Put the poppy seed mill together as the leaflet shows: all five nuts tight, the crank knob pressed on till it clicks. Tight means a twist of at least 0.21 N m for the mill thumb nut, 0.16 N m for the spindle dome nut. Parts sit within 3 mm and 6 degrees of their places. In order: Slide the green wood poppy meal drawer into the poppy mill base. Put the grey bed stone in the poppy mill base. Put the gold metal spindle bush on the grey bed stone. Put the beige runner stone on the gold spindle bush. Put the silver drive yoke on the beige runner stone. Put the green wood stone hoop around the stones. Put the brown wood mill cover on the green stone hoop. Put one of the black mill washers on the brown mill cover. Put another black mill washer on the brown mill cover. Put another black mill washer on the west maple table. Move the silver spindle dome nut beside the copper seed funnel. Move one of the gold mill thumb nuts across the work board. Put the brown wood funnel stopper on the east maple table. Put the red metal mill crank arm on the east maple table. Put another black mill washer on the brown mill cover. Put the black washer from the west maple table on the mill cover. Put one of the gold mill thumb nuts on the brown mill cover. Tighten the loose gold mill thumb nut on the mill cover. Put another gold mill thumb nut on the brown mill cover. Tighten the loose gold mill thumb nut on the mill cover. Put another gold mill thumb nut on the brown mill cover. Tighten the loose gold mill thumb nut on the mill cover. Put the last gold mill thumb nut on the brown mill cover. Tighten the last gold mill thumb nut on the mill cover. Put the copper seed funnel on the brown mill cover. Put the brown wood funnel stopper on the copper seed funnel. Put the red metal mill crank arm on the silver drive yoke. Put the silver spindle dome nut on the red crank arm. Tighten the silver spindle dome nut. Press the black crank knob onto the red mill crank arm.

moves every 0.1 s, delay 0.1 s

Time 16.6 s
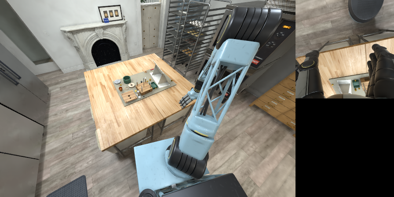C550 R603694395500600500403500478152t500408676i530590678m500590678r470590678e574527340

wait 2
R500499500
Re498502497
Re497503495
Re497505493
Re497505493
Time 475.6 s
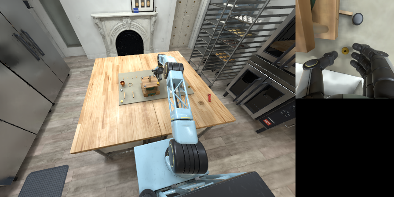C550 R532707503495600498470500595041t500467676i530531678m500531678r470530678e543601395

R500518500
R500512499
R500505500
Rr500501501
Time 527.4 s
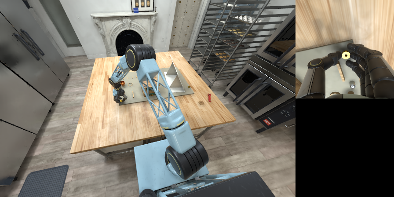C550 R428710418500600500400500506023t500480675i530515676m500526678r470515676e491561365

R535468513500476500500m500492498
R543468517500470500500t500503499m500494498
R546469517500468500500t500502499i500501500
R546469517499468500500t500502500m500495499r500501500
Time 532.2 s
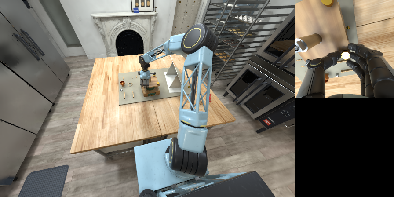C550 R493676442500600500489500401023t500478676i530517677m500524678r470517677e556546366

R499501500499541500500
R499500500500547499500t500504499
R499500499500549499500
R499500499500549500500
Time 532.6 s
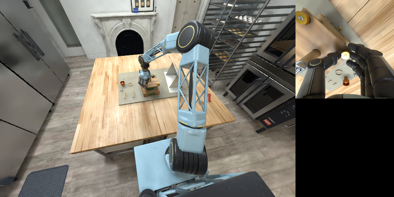C550 R493676442500600500436500423023t500478676i530517677m500524678r470517677e549543364

R499500500500549500500t500505499
R499500500500548500500
R499500500500548500500
R499500500500548500500
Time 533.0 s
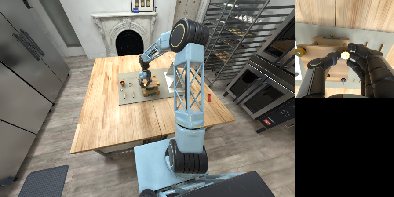C550 R493676442500600500401500484023t500477676i530517677m500523678r470517677e540539361

R499500500500549500500t500504498m500497499
R499500501500549500500t500503499i500501501
R499500501500549500500m500498499r500501500
R499500501500549500500t500504499m500497499
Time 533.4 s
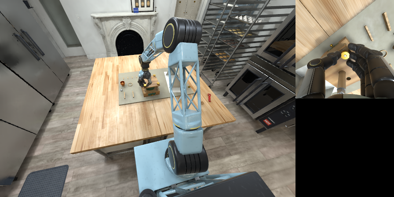C550 R493676442500600500415500553023t500477676i530518677m500523678r470517677e531537358

R499500501500550500500r500500501
R499500501500550499500i500499499r500499500
R499500501500550499500
R499500501500550500500
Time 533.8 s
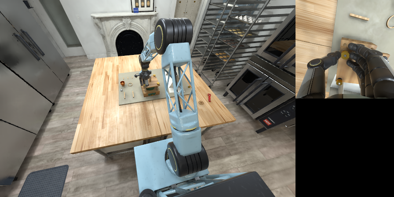C550 R493676441500600500472500596023t500477676i530517677m500524678r470517678e522536356

R500500501500551500500
R500500501500551500500
R500501501500550499500t500505499
R500501500500550499500
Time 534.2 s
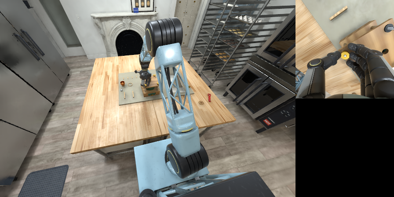C550 R493676442500600500546501589023t500477676i530517677m500524678r470516677e513536353

R500500500500550500500
R500500500500550500500m500497500
R500501500500549499500t500503499i500501501m500497500r500501500
R500501500500549499500
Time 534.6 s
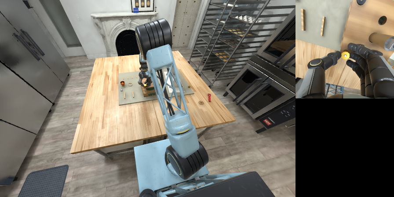C550 R492676442500600500594501535023t500478676i530517677m500524678r470516677e504537351

R500501500500548500500t500502499m500498499
R500501500500548500500t500501499i500501500
R500500500500548500500r500501500
R500500499500543499500m500497500
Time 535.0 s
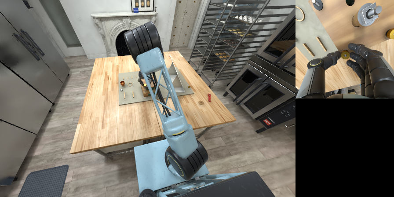C550 R492676442500600500594500465024t500477676i530518678m500525678r470517677e495540349

R500500499500536499500t500504499i500499500m500495499r500499500
R500500500500523500500t500507498i500497500m500494499r500497500
R501500501500510500500t500508497i500497499
Rt500506498
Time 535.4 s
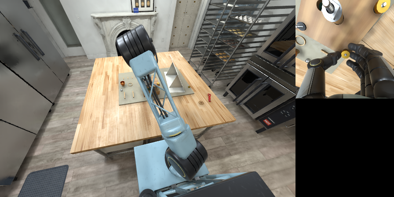C550 R493676442500600500569500428023t500478676i530517678m500524678r470516677e489542347

R501500500t500504499i500500499m500496499r500500499
Rt500503499i500501500r500501500
R501500500500498500500t500501499m500498499r500501500
Rt500500499i500500501m500501500
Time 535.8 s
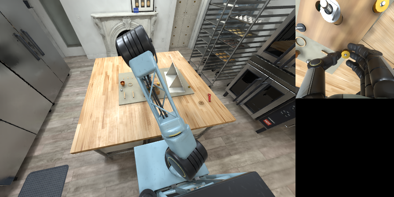C550 R492676442500600500568500427023t500478675i530516677m500524679r470516677e488542347

R501500500500495500500t500500499
R501500500500492500500t500499500i500501500m500501500r500501500
R501500500500487500500m500501500r500502500
R500500500500482500500t500498500i500503499m500502500r500503500
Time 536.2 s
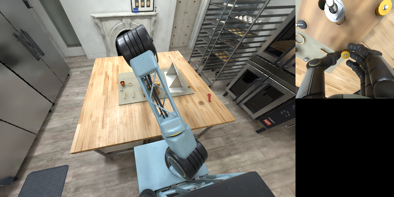C550 R492676442500600500574500433026t500476675i530517677m500526679r470516677e489542347

R500500500500471500500t500494500i500507500m500505500r500507500
R500500500500460500500t500492501i500510501m500505500r500510501
R501500500500453500500t500495501m500503500r500509501
R500499499500451501500i500505501m500500499
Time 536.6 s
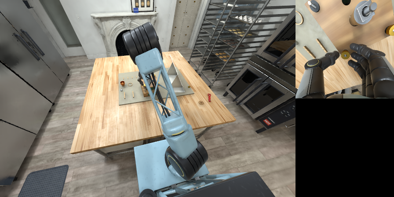C550 R492676442501600500597499475037t500471676i530524677m500530679r470524678e494540348

R500499499500451501500m500498499
R501499500500451500500i500502500m500498500
R501500500500451500500r500501500
R500500500500452501500
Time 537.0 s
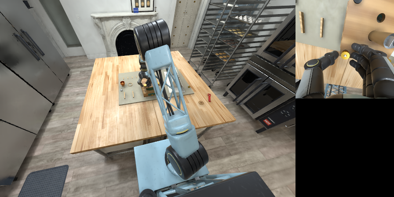C550 R493676442501600500589499547036t500469676i530528678m500529678r470528678e503538351

R501500499500452501500
R501499500500451500500
R500500500500451500500
R500500500500452500500
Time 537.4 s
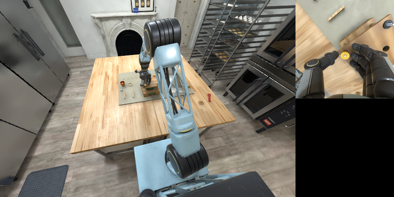C550 R493676442501600500535500594036t500469676i530529678m500529678r470528678e512536353

R501500500500452500500
R501499500500451501500
R501500500500451501500
R501500500500451500500
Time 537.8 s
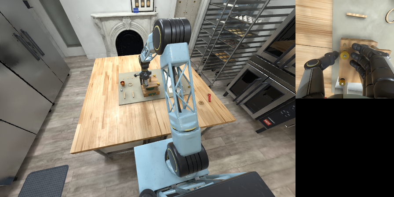C550 R493676442500600500465500594036t500469676i530529678m500529678r470528678e521536355

R501500500500452500500
R500500500500452500500
R501500501500451500500
R501500501500451500500
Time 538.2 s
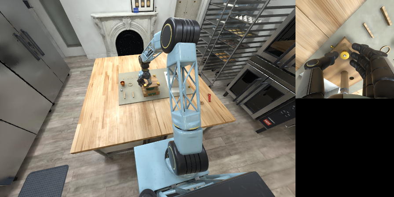C550 R493676442500600500412500547036t500469676i530529678m500529678r470528678e529537358

R500500500500452500500e525506508
R500500500500452500500
R501500500500451500500
R500500500500451501500
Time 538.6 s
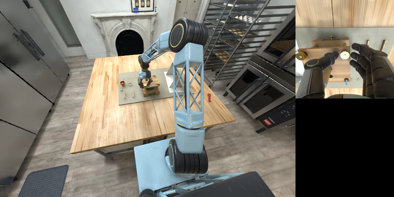C550 R493676442501600500403501476036t500469676i530529678m500529678r470528678e539539361

R500500500500451501500
R501500500500451500500
R500500500500452500500
R499500500500454500500
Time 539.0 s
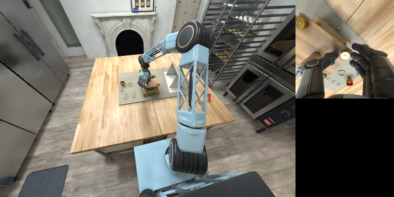C550 R493676442500600500444500417036t500469676i530529678m500529678r470528678e548542364

R500500500500459500500
R500500500500468500500
R500500500500483500500
hold
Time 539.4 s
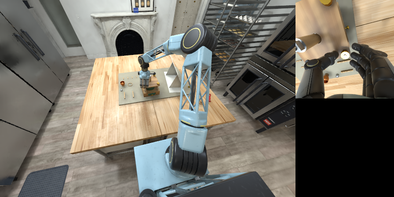C550 R493676442500600500494500400036t500469676i530529678m500529678r470528678e555546366

hold
Rt500501500m500499500
Rt500505500i500497500m500496500r500496500
Rt500506500i500495500m500494500r500495500
R500499500500501500500t500506500
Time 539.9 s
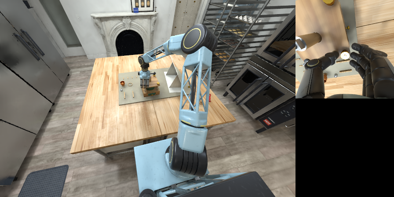C550 R493676442500600500495500400031t500472676i530527678m500526678r470527678e556546367

Rt500505500i500495500m500495500r500495500
R500500500500502500500i500495500m500499500r500496500
R500500500500504500500t500504499i500499500m500497499r500499500
R500500500500508500500t500508497i500499499m500495498r500498499
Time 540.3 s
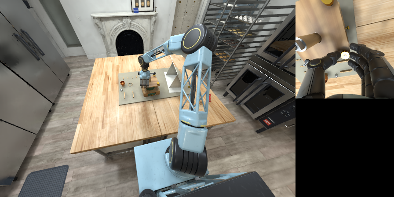C550 R493676442500600500493500400025t500476676i530521678m500524679r470521678e555546367

R500500500500512500500t500510496i500498499m500493498r500497499
R500500500500519500500t500508497r500498499
R500500499500527500500t500510497i500497499m500491498r500497499
R500499499500536500500t500509497
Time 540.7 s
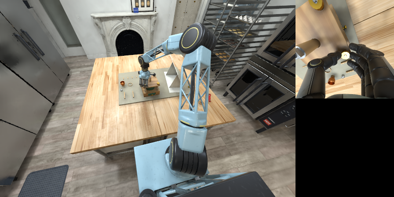C550 R493676442500600500470500404022t500478675i530520677m500524678r470519677e553545366

R500499499500543500500
R500500499500547500500t500508497
R499500499500548500500
R499500499500548500500t500507498m500492498
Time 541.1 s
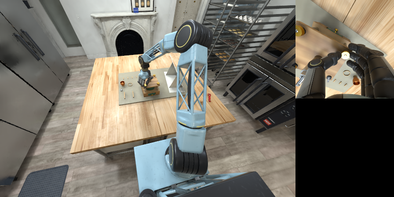C550 R493676442500600500419500441021t500479675i530518676m500523679r470518676e546541363

R499500499500548500500t500506498
R499499499500548499500
R499500500500549499500i500500501r500501501
R499500500500550500500i500501501m500493498
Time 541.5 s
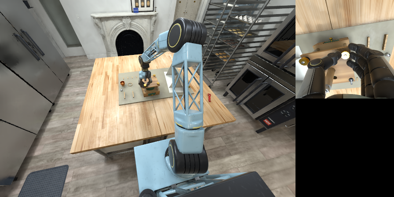C550 R493676442500600500400500508022t500478676i530518676m500523679r470518676e537538360

R499500500500550500500t500506498
R499500500500550500500t500505498m500494498
R498500500500550500500t500505499i500501500r500501500
R498500500500550500500t500505499
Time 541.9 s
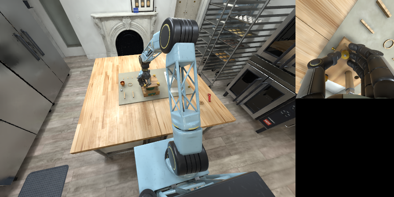C550 R493676442500600500432500574022t500478676i530519677m500523679r470519677e528537358

R499500500500550500500
R499500500500550500500
R499500500500550500500t500505498m500495498
R499500501500550499500
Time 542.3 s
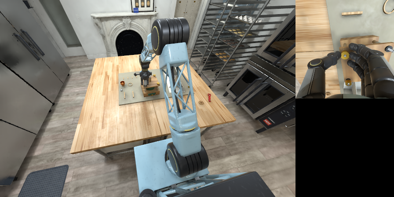C550 R493676441500600500500500600022t500478676i530520677m500523679r470519677e519536355

R499500501500550499500t500504499
R499500501500550500500
R500500500500550500500t500506498m500494498r500499500
R500500500500550500500
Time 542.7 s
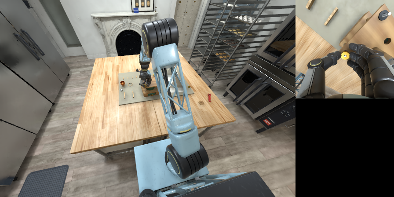C550 R493676442500600500568500573022t500478676i530520677m500523678r470520677e510537352

R500500500500550500500t500505498
R500500500500550500500
R500500500500550499500t500504499
R500500500500549499500
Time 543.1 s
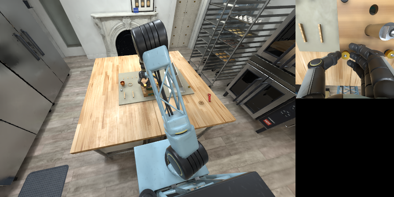C550 R492676442500600500600500508022t500478676i530520677m500524678r470519677e501538350

R500500499500549500500
R500500499500546500500
R500500499500539500500
R500500500500529500500m500494499r500501500
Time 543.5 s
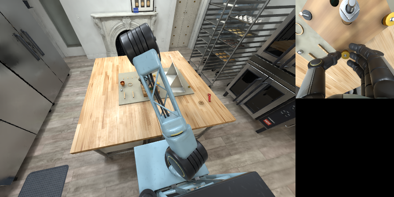C550 R493676442500600500582500442022t500478676i530520677m500523678r470519677e492541348

R500500499500516500500t500504499
hold
Rt500503499
hold
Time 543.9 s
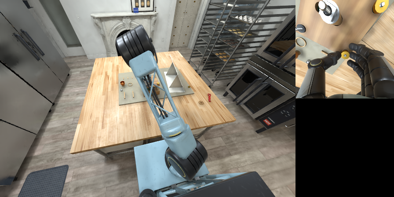C550 R493676442500600500568500427022t500478676i530520677m500523679r470519677e488542347

Rt500502499m500497499
R499500500499498500500t500501500m500499500
R499500500499496500500t500499500m500501500
R499501500500493500500i500501500r500501500
R500500499500490500500t500499500i500502500m500501500r500502500
R501500499500485500500t500498500r500502500
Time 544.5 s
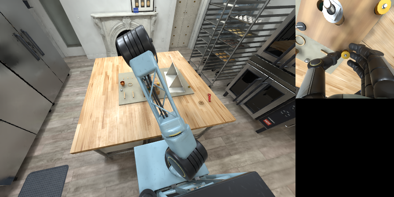C550 R492676442500600500572500431025t500477676i530520677m500525679r470520677e489542347

R501500500500478500500t500496500i500504500m500504500r500504500
R500500500500466500500t500493499i500507500m500505499r500507500
R500499500500456500500m500503499
R501500500500451501500t500496500i500504501
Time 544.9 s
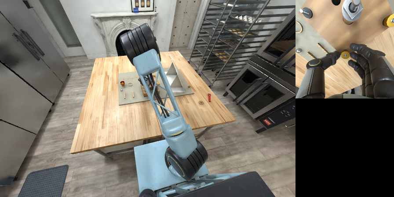C550 R492676442500600500591499459031t500473676i530524677m500528679r470524677e493541348

R501500500500451501500
R501499500500451500500
R500499499500451500500r500501501
R500500499500451501500
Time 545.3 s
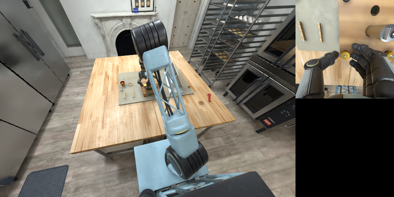C550 R492676442501600500596500530036t500470676i530528678m500529678r470528677e502538350

R501500500500452501500
R501499500500452500500
R500499500500451500500
R500500500500451501500
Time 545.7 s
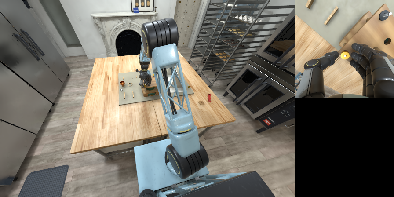C550 R492676442501600500552500585036t500469676i530528678m500529678r470529678e511536353

R501500500500451501500
R501500500500452500500
R500500500500452500500
R501500500500451500500
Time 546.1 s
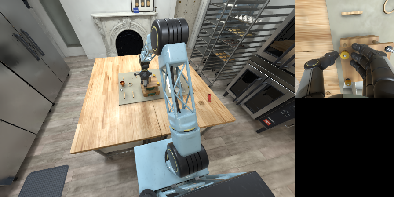C550 R493676442500600500482500598036t500469676i530528678m500529678r470529678e519536355

R502500500500451500500
R501500500500451501500
R500500500500452501500
R500500501500452500500
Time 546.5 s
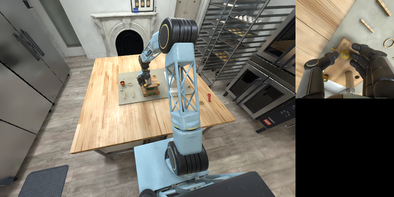C550 R493676442500600500421500561036t500469676i530528678m500529678r470529678e528537358

R500500500500451500500e523506508
R500500500500451500500
R501500500500452500500
R501500500500452500500
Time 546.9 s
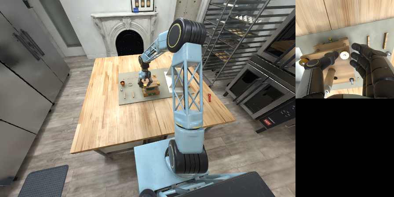C550 R493676442500600500400500494036t500469676i530528678m500529678r470529678e538539361

R500500500500451500500
R500499501500451500500
R500500500500451501500
R500500500500452501500
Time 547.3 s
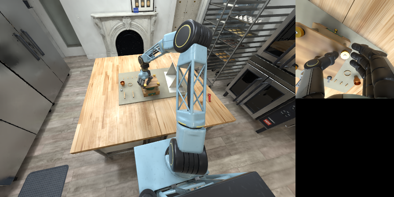C550 R493676442501600500429500429036t500469676i530528678m500529678r470529678e546542364

R500500500500456500500
R500500500500463500500
R500500500500476500500
R500500500500490500500
